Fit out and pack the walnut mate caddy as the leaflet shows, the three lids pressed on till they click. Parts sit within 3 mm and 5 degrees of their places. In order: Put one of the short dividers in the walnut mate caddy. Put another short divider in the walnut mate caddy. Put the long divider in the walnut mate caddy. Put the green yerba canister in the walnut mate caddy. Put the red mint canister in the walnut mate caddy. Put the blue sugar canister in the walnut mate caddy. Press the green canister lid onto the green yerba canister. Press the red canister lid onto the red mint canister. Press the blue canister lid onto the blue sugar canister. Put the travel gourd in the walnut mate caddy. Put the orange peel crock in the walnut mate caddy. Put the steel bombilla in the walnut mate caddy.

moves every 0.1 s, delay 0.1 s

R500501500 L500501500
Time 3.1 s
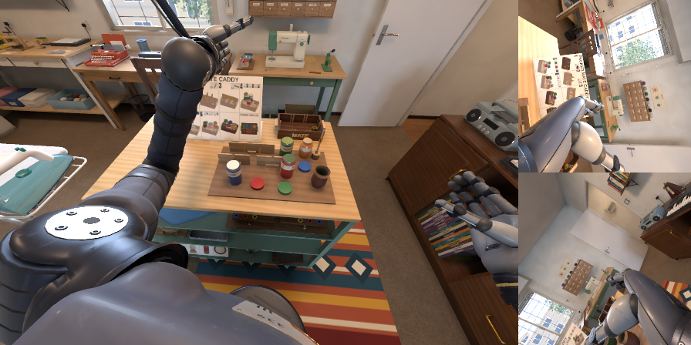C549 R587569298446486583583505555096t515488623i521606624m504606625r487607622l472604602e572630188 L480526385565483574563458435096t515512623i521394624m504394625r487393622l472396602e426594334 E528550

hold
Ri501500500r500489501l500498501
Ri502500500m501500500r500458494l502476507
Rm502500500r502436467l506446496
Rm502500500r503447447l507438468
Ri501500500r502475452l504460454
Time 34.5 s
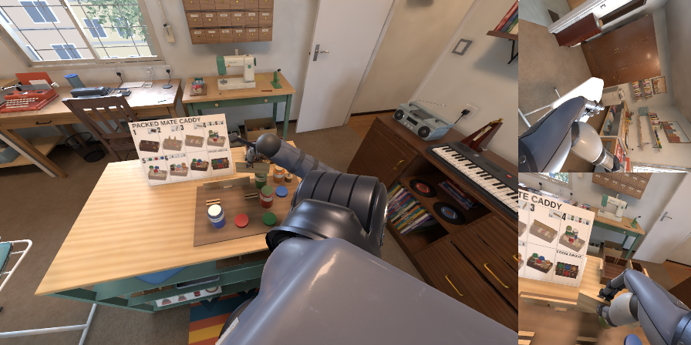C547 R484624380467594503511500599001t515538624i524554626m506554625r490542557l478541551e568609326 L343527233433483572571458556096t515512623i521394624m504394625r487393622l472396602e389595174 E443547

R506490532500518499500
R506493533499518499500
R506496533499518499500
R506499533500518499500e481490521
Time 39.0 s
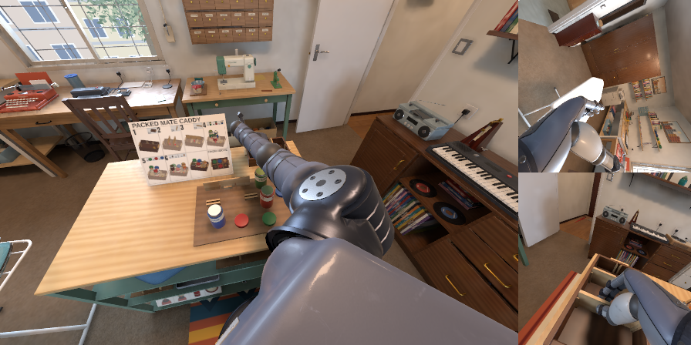C547 R496655445500594534599494516001t515538625i524554626m506555626r490543556l478542551e504595353 L343527233433483572571458556096t515512623i521394624m504394625r487393622l472396602e389595174 E443547

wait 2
Rt501509497i499495498m500495498
Rt500503499i500498499m500498499
Rt500499500i500501500m500501500
Rt500498500i500502500m500502500
Rt500497500i500503500m500503500
Rt500496500i500504500m500504500
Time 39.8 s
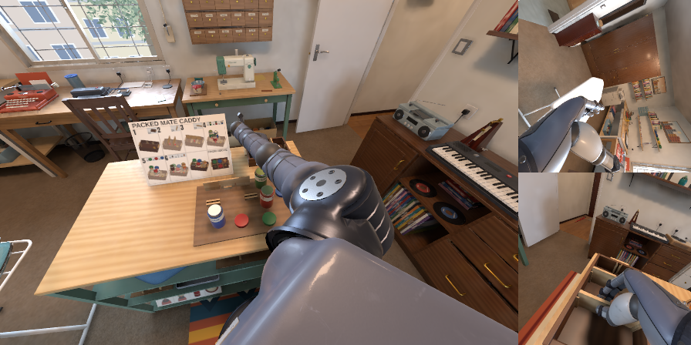C547 R496656445500594534599494516004t515537625i524556626m506556626r490543556l478542551e504595353 L343527233433483572571458556096t515512623i521394624m504394625r487393622l472396602e389595174 E443547

Rt500493500i500507500m500507500r500499502l501498504
Rt500495500m500506499r500498506l500499503
Rr500499504l501498506
Rr500499503
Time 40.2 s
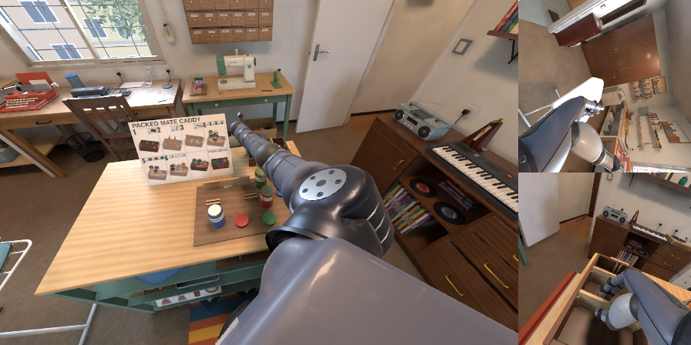C547 R496656445500594534599494516017t515531625i524562626m506562626r490542558l478540553e504595353 L343527233433483572571458556096t515512623i521394624m504394625r487393622l472396602e389595174 E443547

R500500501r500500502l500500503
R500495500l500500502
R500488499r500500502l500500502
R499482498500499500500r500500502
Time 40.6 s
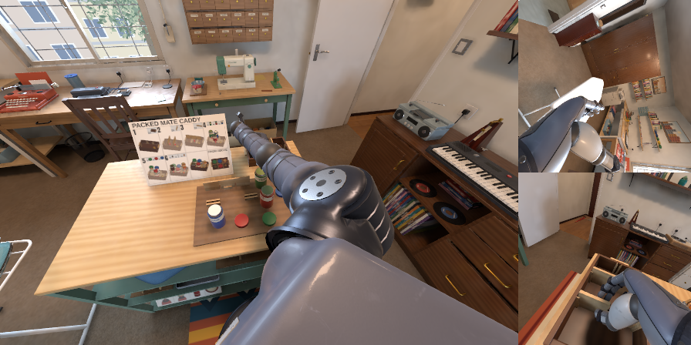C547 R496655445500594534599494516019t515530625i524563626m506564625r490541562l478540557e505595353 L343527233433483572571458556096t515512623i521394624m504394625r487393622l472396602e389595174 E443547

R497479496500497500500i500501500r500500502
R495481491499492500500r500500502l501500501e529510497
R493485486499487500500
R490488481498484500500
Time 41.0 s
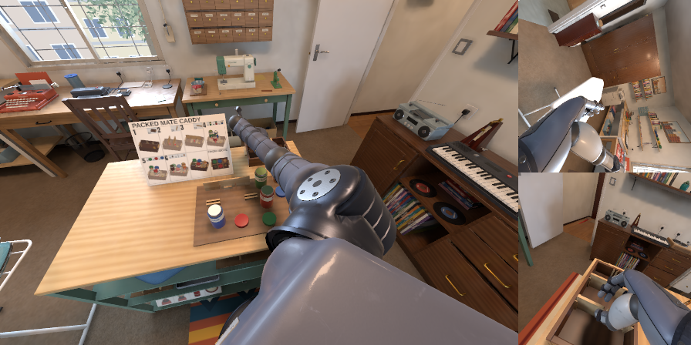C547 R495646443498594534597494522019t515530625i524564626m506564625r490541564l478540559e514599353 L343527233433483572571458556096t515512623i521394624m504394625r487393622l472396602e389595174 E443547

R487489478497482500500r500499501
R486490476497482500500
R486492476498482500500
R485494475498482500500
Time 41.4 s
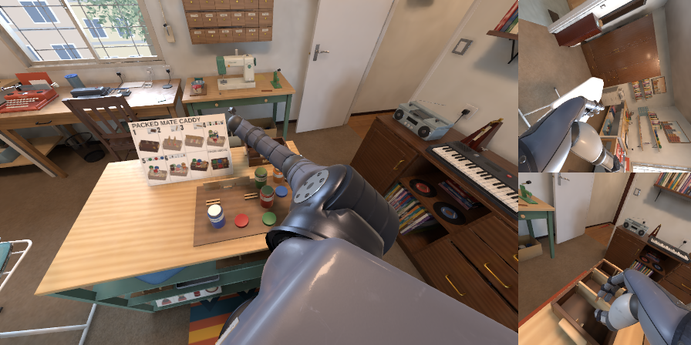C547 R489640434490595529589495546020t515530625i524564626m506564625r490540566l479540559e527604349 L343527233433483572571458556096t515512623i521394624m504394625r487393622l472396602e389595174 E443547

R485495475498482500500
R485496475498483499500
R485497476498483499500
R485497475498482499500e517497498
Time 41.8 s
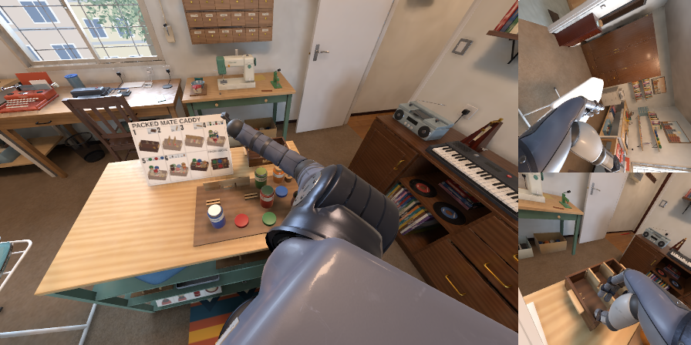C547 R482637422484596523573496568020t515530625i524564626m506564625r490540566l479540559e536606346 L343527233433483572571458556096t515512623i521394624m504394625r487393622l472396602e389595174 E443547

R485498475498482499500e516496499
R484499475498482499500e513497498
R484500475498482499500e511497498
R485500475498483499500e511497499
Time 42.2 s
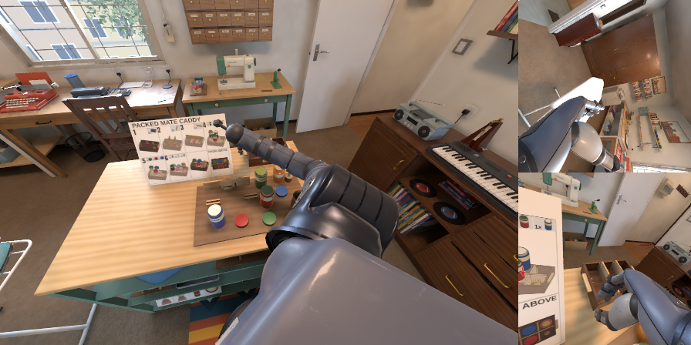C547 R475636411480597516552496586020t515530625i524564626m506564625r490540566l479540559e543606345 L343527233433483572571458556096t515512623i521394624m504394625r487393622l472396602e389595174 E443547

R484501475498483499500e509497499
R484502475498482499500
R485503475498482499500
R485505476499483498500
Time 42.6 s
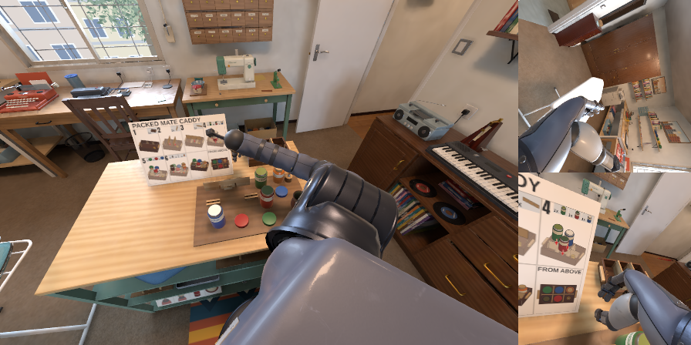C547 R468636400479597508527498596020t515530625i524564626m506564625r490540566l479540559e547605344 L343527233433483572571458556096t515512623i521394624m504394625r487393622l472396602e389595174 E443547

R485505477499483498500
R486508477499482499500
R487509479499483499500
R489511482499485499500
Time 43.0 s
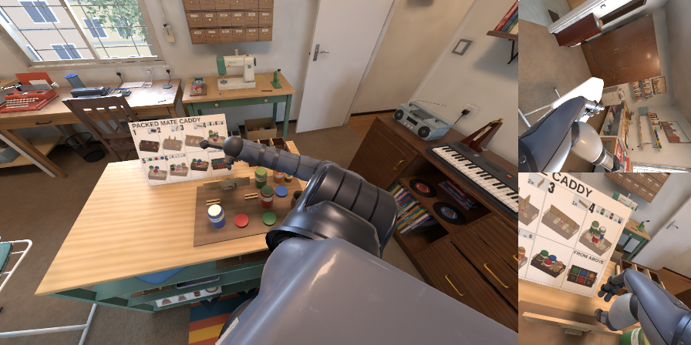C547 R463638390481598502504499600020t515530625i524564626m506564625r490540566l479540559e549605343 L343527233433483572571458556096t515512623i521394624m504394625r487393622l472396602e389595174 E443547

R492512487500488499500
R495513492500492499500
R497512496
R498507498
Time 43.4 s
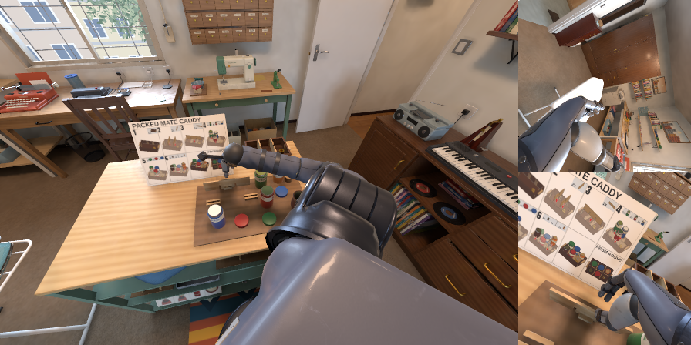C547 R458643383483599497482500598020t515530625i524564626m506564625r490540566l479540559e550605343 L343527233433483572571458556096t515512623i521394624m504394625r487393622l472396602e389595174 E443547

R500503500500500500500
R500501500
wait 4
R500501501
hold
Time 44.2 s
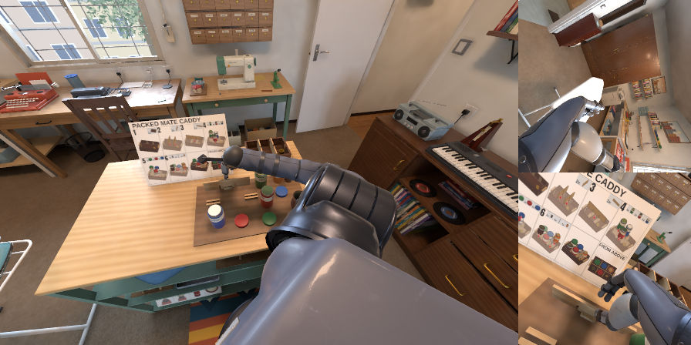C547 R458645382483599497481500598020t515530625i524564626m506564625r490540566l479540559e550606342 L343527233433483572571458556096t515512623i521394624m504394625r487393622l472396602e389595174 E443547

hold
hold
R500507500e502498502
R501514499499499500500
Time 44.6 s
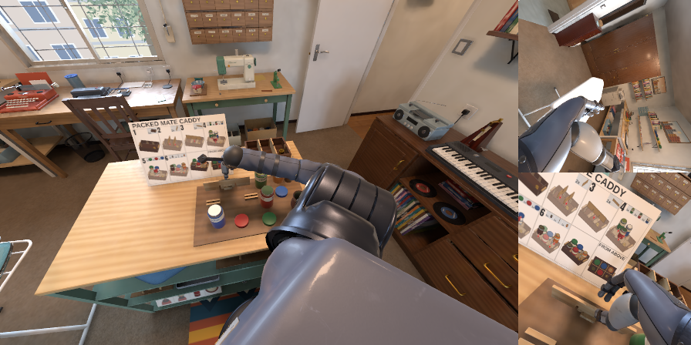C547 R458645382483599497481500598020t515530625i524564626m506564625r490540566l479540559e550606342 L343527233433483572571458556096t515512623i521394624m504394625r487393622l472396602e389595174 E443547

R501519499
R500522500t500506500i500494500m500496500
R500519500m500495500
R500513499t500506500i500493500m500495500
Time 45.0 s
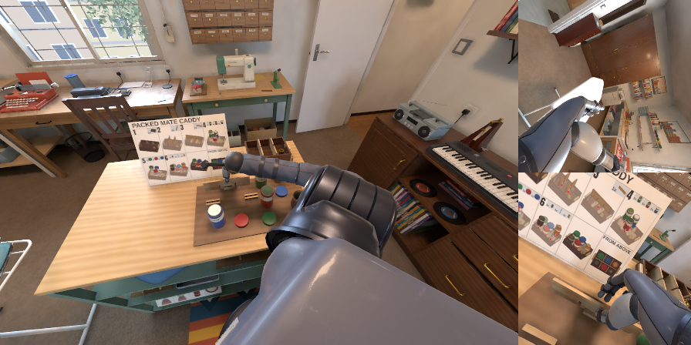C547 R458652382483598496480501598018t515530625i524564626m506563625r490540566l479540559e550607341 L343527233433483572571458556096t515512623i521394624m504394625r487393622l472396602e389595174 E443547

Rt500506500i500493500m500495500
Rt500506500i500493500m500495500
R500501500t500506500i500493500m500495500
Rt500501499i499498499m500495500
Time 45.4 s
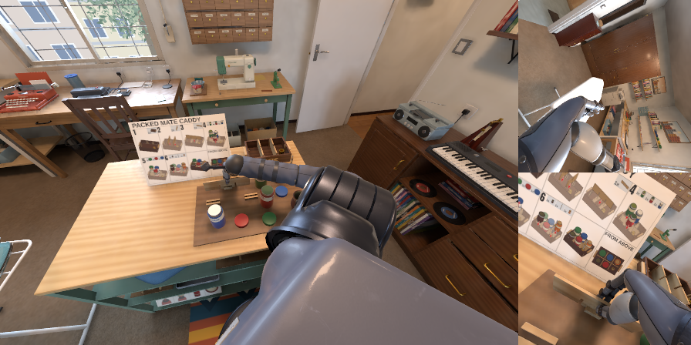C547 R458655382483598496480501598004t515537625i525555627m506556626r490540566l479540559e550608340 L343527233433483572571458556096t515512623i521394624m504394625r487393622l472396602e389595174 E443547

Rt500506498i499495498m500499499
Rt501512496i498494497m500498498r500500499l500500499
Rt502518495i499495498m500498498r500500497l500500497
Rt502519494i499495498m500496498
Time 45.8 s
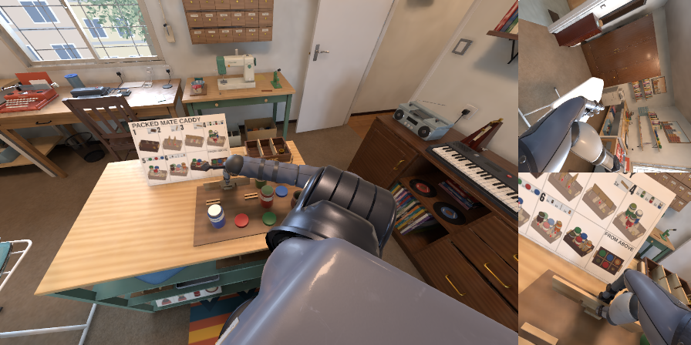C547 R458655382483598496480501598002t514536625i524552626m506554625r490540566l479540559e550608340 L343527233433483572571458556096t515512623i521394624m504394625r487393622l472396602e389595174 E443547

Rt502517495r500500497
Rr500500497l501501498
R500501500l501501498
R500496500r500500497l501501498
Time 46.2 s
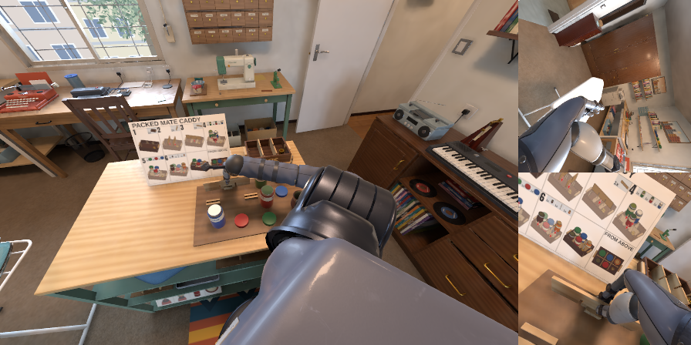C547 R458655382483598496481501598001t514537626i524552626m506554625r490540562l479540556e550608340 L343527233433483572571458556096t515512623i521394624m504394625r487393622l472396602e389595174 E443547

R500489500r500501497l500500498
R502477503
R506467507t502517494r500501497l500500498
R513464516500500501500
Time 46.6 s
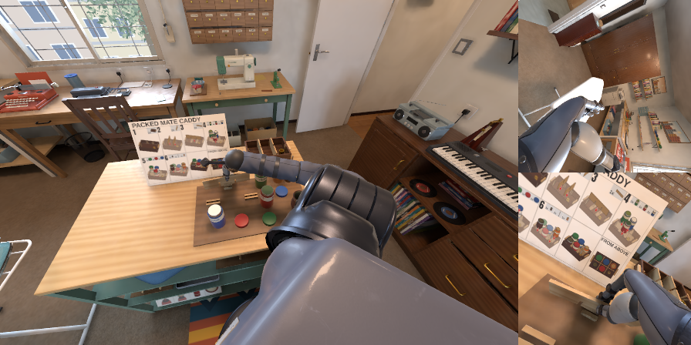C547 R459647383483598496480501598001t514537626i524551626m507555625r490541559l479540554e551606341 L343527233433483572571458556096t515512623i521394624m504394625r487393622l472396602e389595174 E443547

R520467525
R526473532t504517494m499494497r500501499l500501498
R528478535e521467508
R529482537500500501500
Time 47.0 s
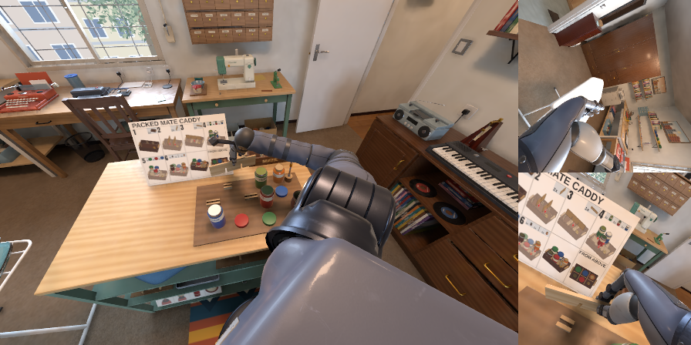C547 R466635393482598496481500598001t513537625i524551626m506555625r490541557l479541552e558595346 L343527233433483572571458556096t515512623i521394624m504394625r487393622l472396602e389595174 E443547

R530485538r499501499
R531489538500500501500
R531492539
R532495540
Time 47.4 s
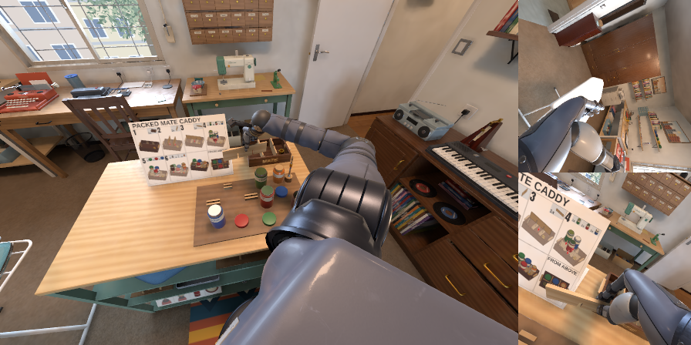C547 R481628411481598496480501598001t513537625i524551626m506555625r490542556l478542551e565585347 L343527233433483572571458556096t515512623i521394624m504394625r487393622l472396602e389595174 E443547

R532496540500500501500
R532499539
R532503539
R530507538501501501500t505517495i499497499m500493497r500501500
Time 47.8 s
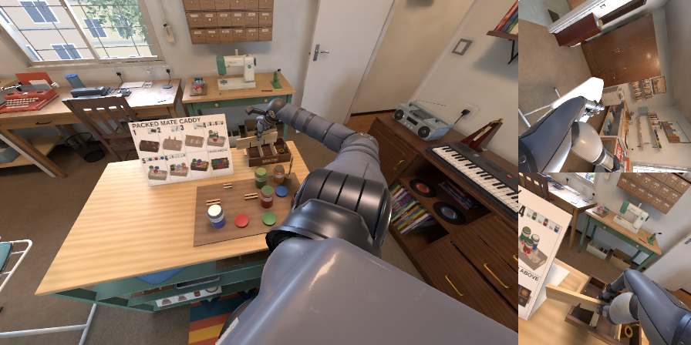C547 R494626427480598495480501598001t513537625i524551626m506555625r490542556l478542551e566582348 L343527233433483572571458556096t515512623i521394624m504394625r487393622l472396602e389595174 E443547

R528511535
R521517526
R513521517500500500500
R505520507
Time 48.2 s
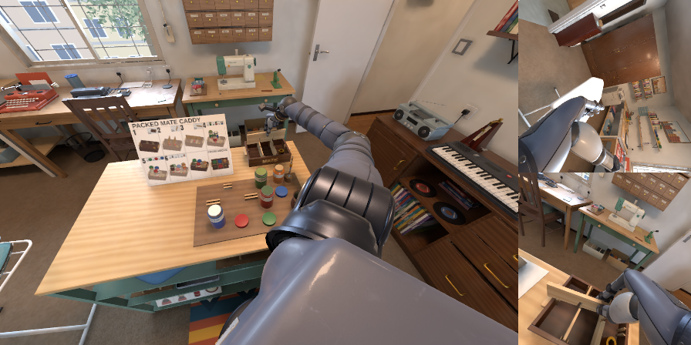C547 R506632442478598495480500598001t514537625i524552626m507555625r490543556l478542551e561582350 L343527233433483572571458556096t515512623i521394624m504394625r487393622l472396602e389595174 E443547

R501515501
R500508499
R500503500
hold
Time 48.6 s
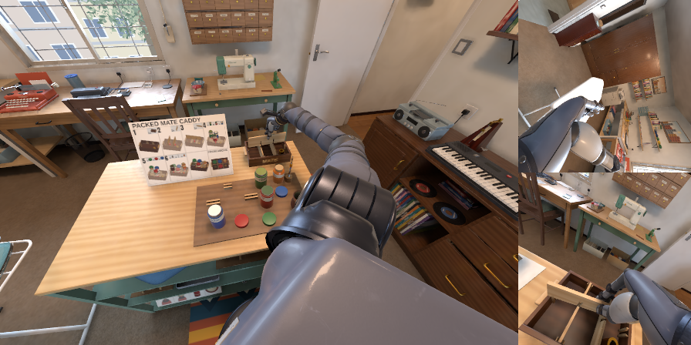C547 R507637443478598495480501598001t514537625i524552626m507555625r490543556l478542551e559586350 L343527233433483572571458556096t515512623i521394624m504394625r487393622l472396602e389595174 E443547

hold
R499501500500502500500
R500502500500503500500
R500502500499504500500e501495502
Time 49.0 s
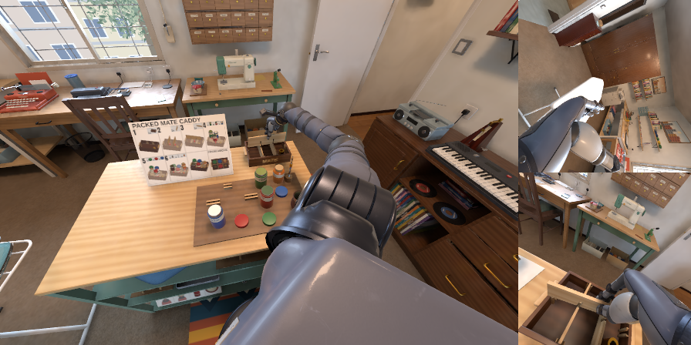C547 R507637443478598496482500598001t514537625i524552626m507555625r490543556l478542551e559586350 L343527233433483572571458556096t515512623i521394624m504394625r487393622l472396602e389595174 E443547

R500502500499505500500
R500502500499505499500
R500503499499505499500
R499502500499505500500t505517494i499496498m499493496
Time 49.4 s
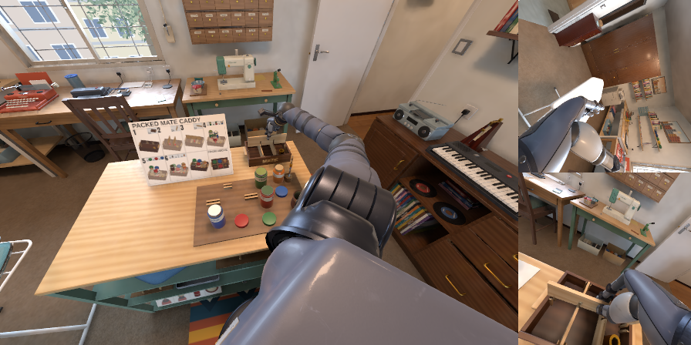C547 R507638443479598496489502599001t514537625i524552626m507555625r490543556l478542551e559585351 L343527233433483572571458556096t515512623i521394624m504394625r487393622l472396602e389595174 E443547

R499503499499505500500
R500505499499503499500
R500508500
R500509501500501500500
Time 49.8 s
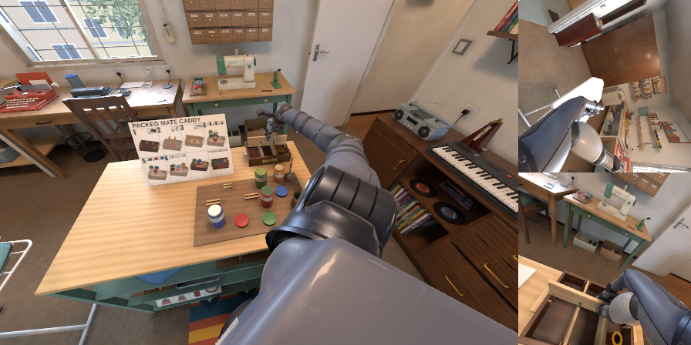C547 R507639443479598496495504600001t515537625i525552626m506554625r490543556l478542551e558585351 L343527233433483572571458556096t515512623i521394624m504394625r487393622l472396602e389595174 E443547

R500509500
R503506500
R504504500
R503503500500500499500
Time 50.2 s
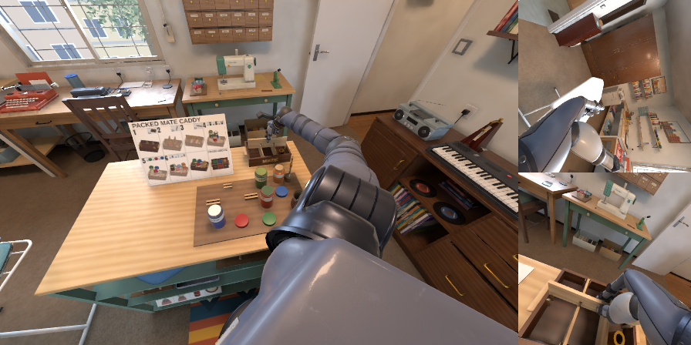C547 R507642443479598496496503600001t515537625i525552626m506555625r490543556l478542551e557587351 L343527233433483572571458556096t515512623i521394624m504394625r487393622l472396602e389595174 E443547

R500505500
R499509500500500498500
R498513500501500497500
R498517500501500497500
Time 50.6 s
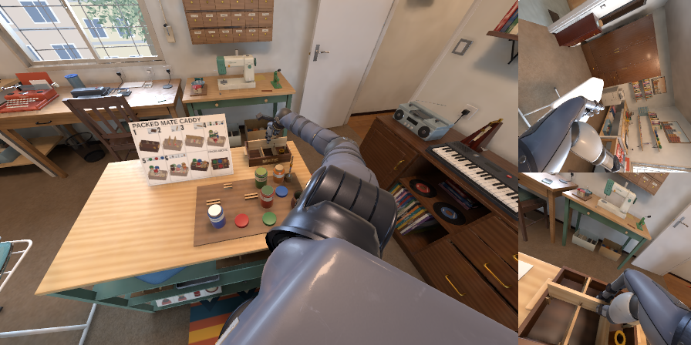C547 R507644444481598496496503600001t515537625i525552626m506555624r490543556l478542551e557588351 L343527233433483572571458556096t515512623i521394624m504394625r487393622l472396602e389595174 E443547

R499521500501500497500
R500522500
R500525499
R500516501
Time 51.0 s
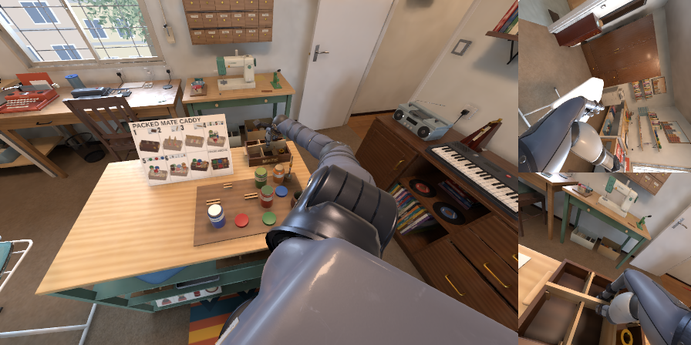C547 R507652443485599497496502600001t516537626i524552626m506555624r490543556l478542551e553591351 L343527233433483572571458556096t515512623i521394624m504394625r487393622l472396602e389595175 E443547

R499508500
R499502499500500500500
hold
hold
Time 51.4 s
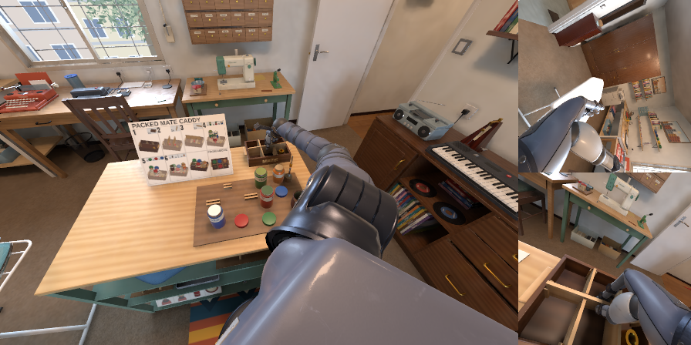C547 R507655443485599497496502600001t516537626i524552626m506555624r490543556l478542551e552593350 L343527233433483572571458556096t515512623i521394624m504394625r487393622l472396602e389595174 E443547

hold
Rt502513496i500499500m499495498
Rt501505499m500498499
Rt500499500i500501500m500501500
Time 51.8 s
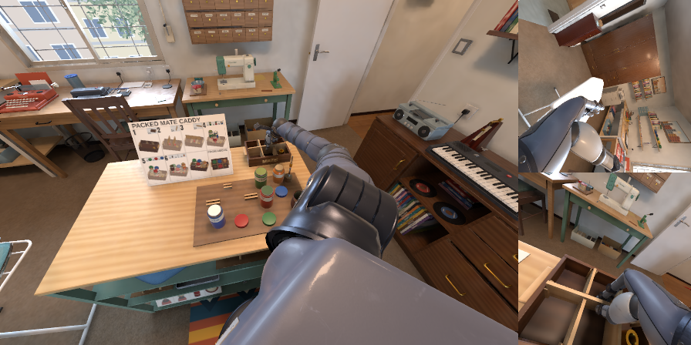C547 R506655443484599497496503600002t516537626i525552626m506555625r490543556l478542551e552593350 L343527233433483572571458556096t515512623i521394624m504394625r487393622l472396602e389595174 E443547

Rt500498500i500502500m500502500
Rt500497500i500503501m500503500
R500501500t501496500i501508502m500504500
Rt500493499i500515500m500508500r500498503l500499504
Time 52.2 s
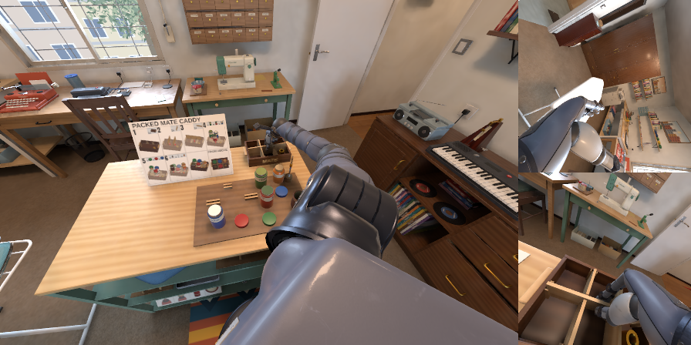C547 R506655443485599497496503600007t515534626i524553627m506558625r490543556l478542551e552593350 L343527233433483572571458556096t515512623i521394624m504394625r487393622l472396602e389595174 E443547

Rt500496499i499512500m500506501r500497504l500499503
Ri499506498m500503501r500499505l501498506
Rt500501499i500500498r500499503l500499503
R500500500i500498499
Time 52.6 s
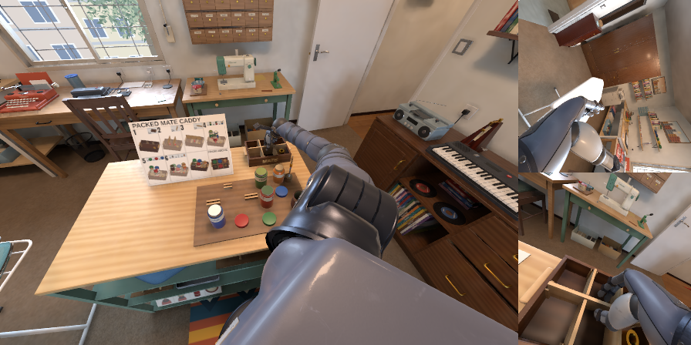C547 R506655443485599497496503600020t515529625i524565626m506564626r490541561l478540555e552593350 L343527233433483572571458556096t515512623i521394624m504394625r487393622l472396602e389595174 E443547

R500495500r500500502l500500502
R500489499r500500502
R501481497500501501500
R500474493500503502500t500496501i500504500m500504500r500500502l501500502
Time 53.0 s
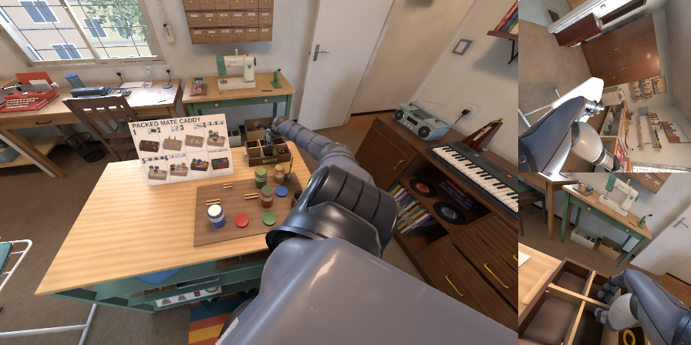C547 R506651443484599497496503600018t515530624i524563626m506563626r490541563l478540558e553592350 L343527233433483572571458556096t515512623i521394624m504394625r487393622l472396602e389595174 E443547

R499471481500507504500t500487501i500513500m500513500r500500502
R496472468500511506500t500479500i500521500m500521500r500500502
R494476459501513508500t500476500i500523500m500523500
R493480454501514508500
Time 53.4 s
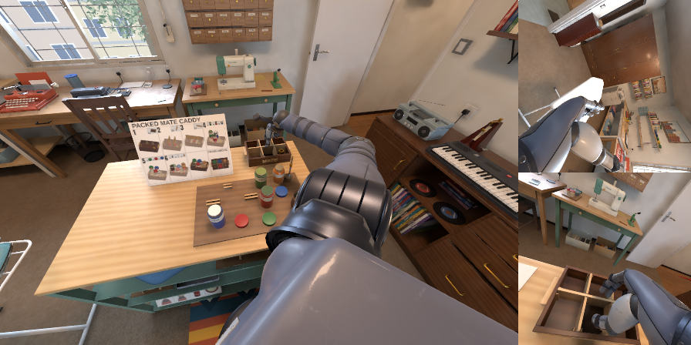C547 R505639433477597500508502600048t515516625i524579626m506579626r490541565l479539559e564585347 L343527233433483572571458556096t515512623i521394624m504394625r487393622l472396602e389595174 E443547

R494484452501514508500r500500501
R494487452502514508500
R495491452502515508500
R495494451502515508500
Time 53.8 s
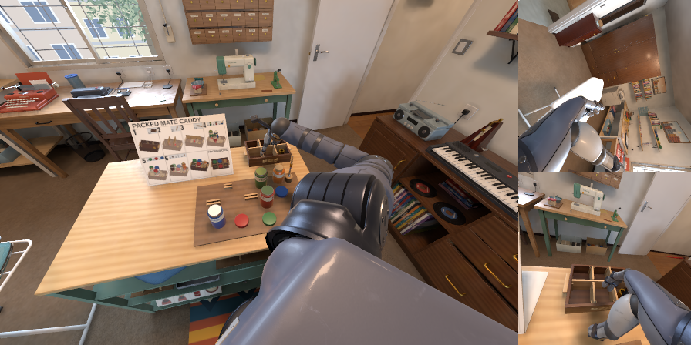C547 R502631412466594510529500596073t515502625i524590626m506590626r490540566l479540559e574592335 L343527233433483572571458556096t515512623i521394624m504394625r487393622l472396602e389595174 E443547

R494499452503515507500
R494504454503515507500e501523475
R494510461503513506500e499520478
R495515470503510505500e497518480
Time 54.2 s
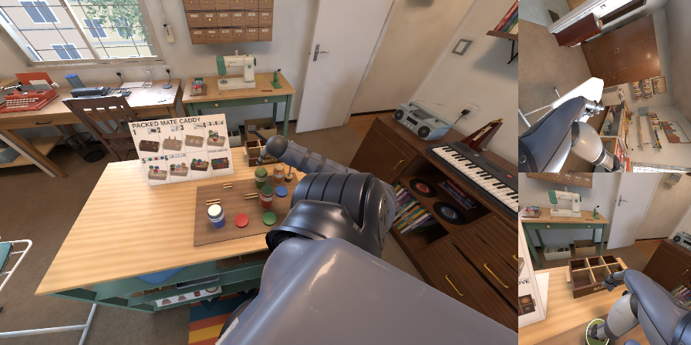C547 R499630393460589523550500587073t515502625i524590626m506590626r490540566l479540559e576603323 L343527233433483572571458556096t515512623i521394624m504394625r487393622l472396602e389595174 E443547

R497516482502506503500
R498514492
R499509498
hold
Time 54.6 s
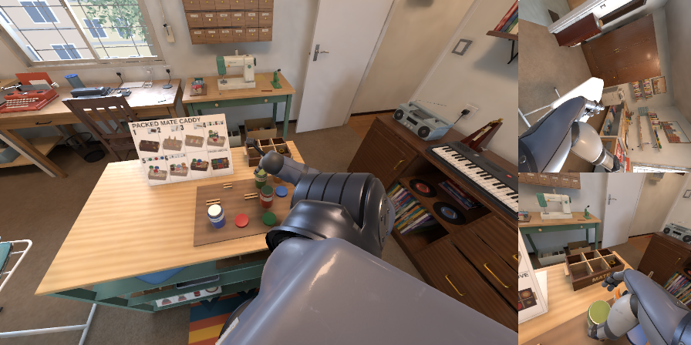C547 R498636386459586529557499582073t515502625i524590626m506590626r490540566l479540559e576609316 L343527233433483572571458556096t515512623i521394624m504394625r487393622l472396602e389595174 E443547

hold
hold
R500508499499501501500
R500516499
R500522500e500503495
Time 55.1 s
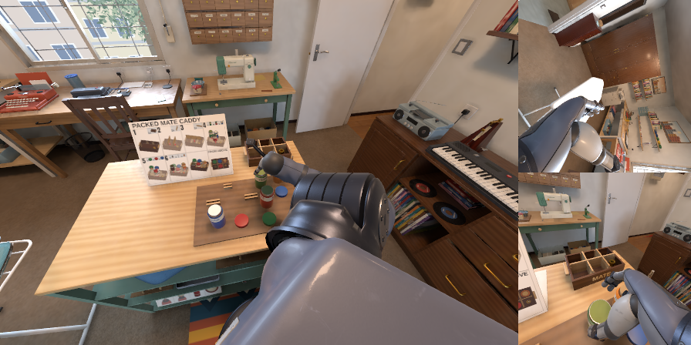C547 R498636386459587529557500582073t515502625i524590626m506590626r490540566l479540559e575609315 L343527233433483572571458556096t515512623i521394624m504394625r487393622l472396602e389595174 E443547

R500524500t500502500i500497500m500496500e500503496
R500520500t500510500i500489500m500488500
R500513500
R500507500t500509500i500490500m500495500
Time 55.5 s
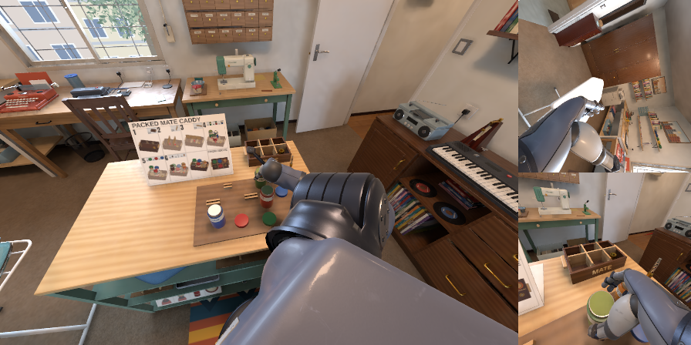C547 R498646386458586528557501582067t515505625i524587626m506586626r490540566l479540559e575611313 L343527233433483572571458556096t515512623i521394624m504394625r487393622l472396602e389595174 E443547

Rt500502500m500496500
Rt500510499i499495499m500493498r500500499l500500499
Rt501524496i499489498m500486496r500500497l500500497
Rt502537491i498483496m500482494
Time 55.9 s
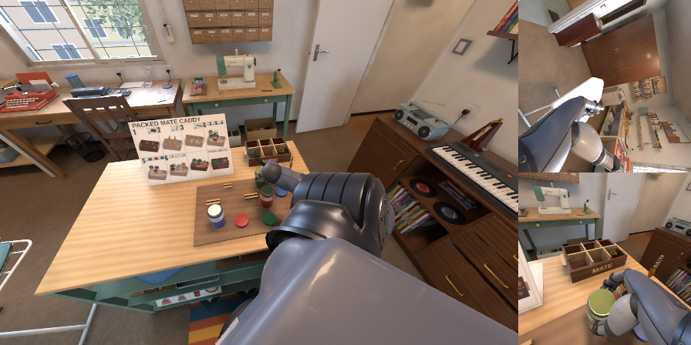C547 R498647386458586528557501582054t516510625i524579626m506579626r490540566l479540559e575612313 L343527233433483572571458556096t515512623i521394624m504394625r487393622l472396602e389595174 E443547

Rt502535492i499484497r500500497
R500500500t501533492i498483497m499482495r500500497l501501498
R500495500t501530494i499484498m499483496l501501498
R500487503t501525495i499487498m500485497r500500497l501501498
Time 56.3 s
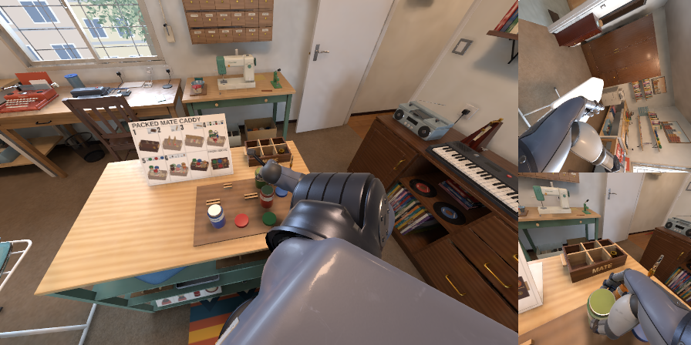C547 R498647386458587528557501582051t516512624i524578625m506578625r490540562l479540556e575612312 L343527233433483572571458556096t515512623i521394624m504394625r487393622l472396602e389595174 E443547

R498478512t501521497i499489499m500488498r500500497l500500498
R496471522t500516498i499492499m500490498l500500498e494489526
R494470533500500499500t500512499i499494499m500492498r500501497l500500498e490486534
R493473541t500509499i499495499m500493498l500501498e485486536
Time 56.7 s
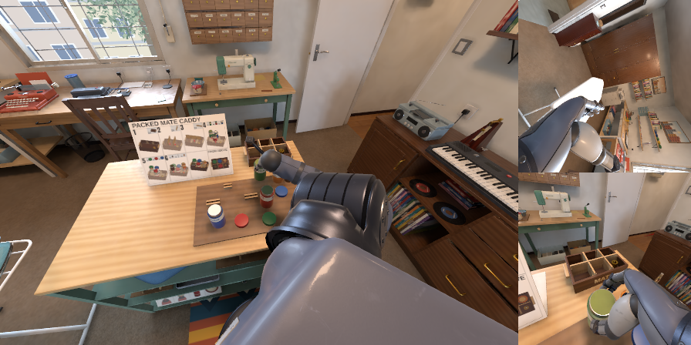C547 R497638391458586528557501582052t515511624i524577626m506578626r490540559l479540553e573609318 L343527233433483572571458556096t515512623i521394624m504394625r487393622l472396602e389595175 E443547

R492476546i499496499e482485536
R492478547499501500500t501515499i499494500m500492499r500501499l500501499e481483535
R492481547t501521498i499492499m500490498e480482534
R491484548t502524497i499490499m500489498r500501499
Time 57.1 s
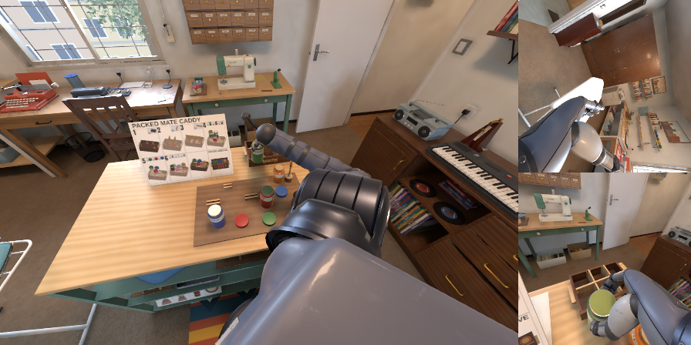C547 R493626413459587527558501582052t515510624i524577626m506578626r490542557l478542551e566603334 L343527233433483572571458556096t515512623i521394624m504394625r487393622l472396602e389595174 E443547

R491487550m500488497r500501499
R491490550500500499500t501520497m500489497
R492496548500501499500t501519498i499491499
R492502545t501518498i499492499m500490498
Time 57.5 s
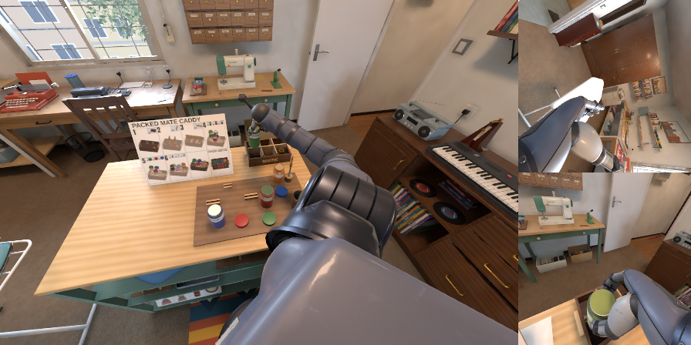C547 R490621435460588527558501581052t515511624i524577626m506578626r490543556l478542551e555596347 L343527233433483572571458556096t515512623i521394624m504394625r487393622l472396602e389595174 E443547

R493511533
R496518520t501517498
R498519509
R499516502i500493499m500491498
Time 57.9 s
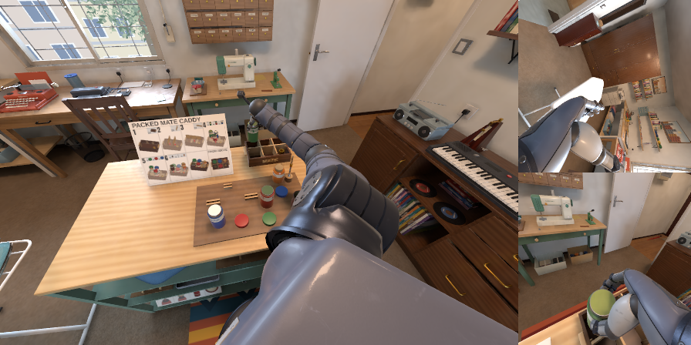C547 R488626448460588527559502581052t515511624i524577626m506578626r490543556l478542551e543595352 L343527233433483572571458556096t515512623i521394624m504394625r487393622l472396602e389595174 E443547

R500509499t501516499
hold
hold
hold
